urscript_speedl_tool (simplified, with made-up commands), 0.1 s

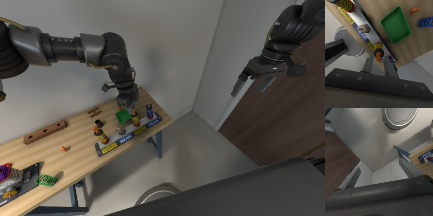R 328 280 335, 0 100 0, -97 0 -23, 110. L -147 422 364, 0 100 0, 24 0 97, 29. Base. Camera 584, 0 75 66, 100 0 0

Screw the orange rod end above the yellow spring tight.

right: speedl(in_tool([0.000, 0.000, 0.000, 0.00, 0.00, 0.00]), a=5)
right: rq_move(0)
left: speedl(in_tool([0.002, -0.002, 0.004, -0.07, 0.01, -2.21]), a=5)
left: rq_move(188)
set_base([0.000, 0.000, 0.00])
